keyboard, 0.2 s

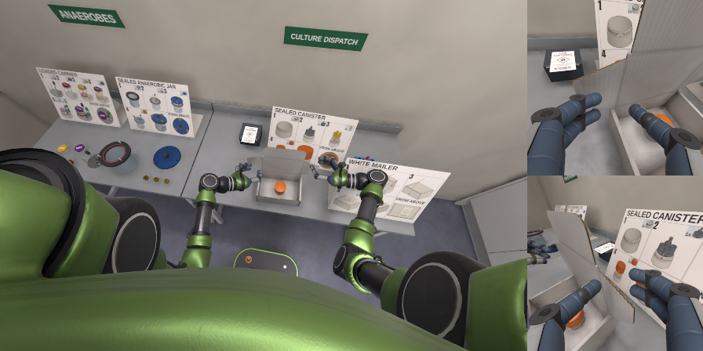R 238 741 426, -62 30 72, 76 0 65, 34, tips 0 -26 145, 12 26 146, -12 25 146. L -47 785 421, 46 51 73, 86 -4 -51, 34, tips 0 26 146, 12 -25 146, -12 -25 147. Base. Camera 1789, 0 89 45, 100 0 0

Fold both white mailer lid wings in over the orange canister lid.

R> x1 L> a11 r31 w20 i3 e7 l2 x1
